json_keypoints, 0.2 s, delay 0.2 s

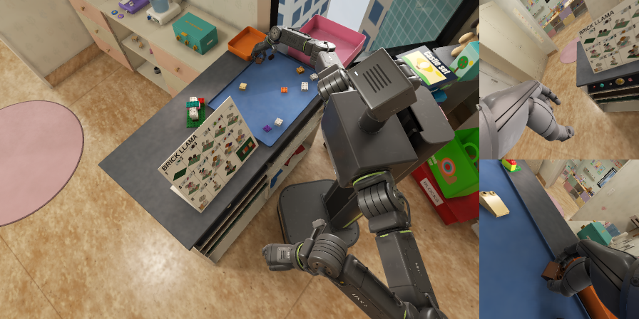R 235 -770 40, 0 0 -100, 92 -38 0, 26, tips 13 20 104, 20 59 105, 6 59 105, -8 35 48, -18 34 43. L 381 298 361, 0 0 -100, -97 26 0, 30, tips 13 -10 104, 12 -69 105, 5 -37 63, -8 -34 55, -17 -32 50. Base. Camera 454 389 1157, -2 -45 -89, -99 15 -6
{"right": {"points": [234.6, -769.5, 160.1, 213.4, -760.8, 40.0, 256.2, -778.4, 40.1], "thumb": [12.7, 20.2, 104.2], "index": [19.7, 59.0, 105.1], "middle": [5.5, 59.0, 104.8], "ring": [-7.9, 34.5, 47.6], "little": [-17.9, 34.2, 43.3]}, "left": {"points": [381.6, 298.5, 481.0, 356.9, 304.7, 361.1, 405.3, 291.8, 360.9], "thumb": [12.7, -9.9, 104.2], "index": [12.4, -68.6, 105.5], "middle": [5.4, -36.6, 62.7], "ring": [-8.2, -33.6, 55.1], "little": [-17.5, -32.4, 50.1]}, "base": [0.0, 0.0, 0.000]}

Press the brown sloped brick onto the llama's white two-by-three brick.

{"right": {"points": [306.6, -709.6, 217.9, 291.7, -704.9, 97.9, 321.3, -715.3, 97.9], "thumb": [14.7, 41.5, 97.0], "index": [18.4, 47.3, 102.3], "middle": [4.7, 48.6, 101.1], "ring": [-8.9, 35.5, 46.6], "little": [-17.9, 35.2, 42.3]}, "left": {"points": [381.0, 299.1, 481.2, 356.3, 305.1, 361.2, 404.8, 292.2, 361.1], "thumb": [12.1, -9.9, 104.9], "index": [12.4, -68.7, 105.5], "middle": [5.4, -36.6, 62.8], "ring": [-8.2, -33.7, 54.5], "little": [-17.2, -32.5, 50.2]}}
